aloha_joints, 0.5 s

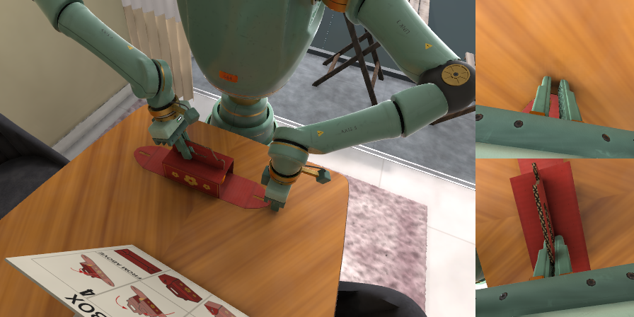R joints 98 18 -114 103 -110 54 -20, 426 21 821, -1 34 -94, 100 3 0, 4. L joints 83 54 -107 110 90 -80 -2, 419 267 752, 0 3 -100, 100 4 0, 13. Torso joints 274. Camera 827 304 1386, -60 -22 -77, -42 91 6
[1.455, 0.939, -1.872, 1.928, 1.571, -1.388, -0.035, 0.12, 1.714, 0.307, -1.993, 1.799, -1.924, 0.949, -0.341, 0.03, 0.274]

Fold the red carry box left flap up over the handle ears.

[1.451, 0.924, -1.872, 1.929, 1.566, -1.389, -0.017, 0.12, 1.708, 0.306, -1.996, 1.794, -1.926, 0.946, -0.339, 0.00, 0.274]
